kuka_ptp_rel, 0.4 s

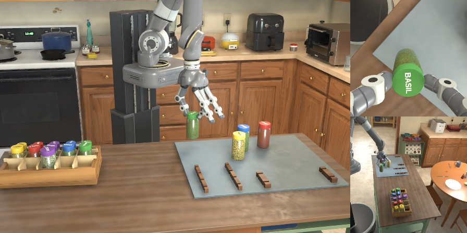R joints -39 22 -62 136 26 43 -70, 418 -106 156, 5 1 -100, 99 13 5, 39, tips 0 -33 175, 30 110 169, 0 29 178, -30 108 169. Torso joints 886. Base. Camera 1414 -1100 660, -69 63 -35, 67 74 0

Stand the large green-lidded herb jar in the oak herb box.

PTP_REL {A1 13.59, A2 -1.39, A3 -2.66, A4 -6.07, A5 -7.73, A6 7.86, A7 -11.96}
GRIP(24.1)
SET_index({index_x 0.0, index_y -5.4, index_z 2.5})
SET_ring({ring_x 0.0, ring_y -6.9, ring_z 4.3})
